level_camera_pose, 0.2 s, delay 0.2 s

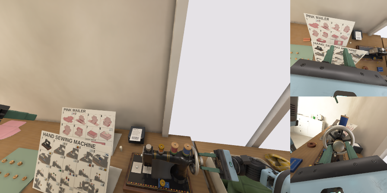R 264 470 266, -99 -1 14, 12 -48 87, 42. L -407 210 266, 17 73 66, 97 0 -25, 30. Base. Camera 1465, 0 45 89, 100 0 0
R566618316401499514512452587042 L398552316517573566597500475030 B500500500

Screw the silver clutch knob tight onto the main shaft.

R566618316401500514508417556030 L398553317
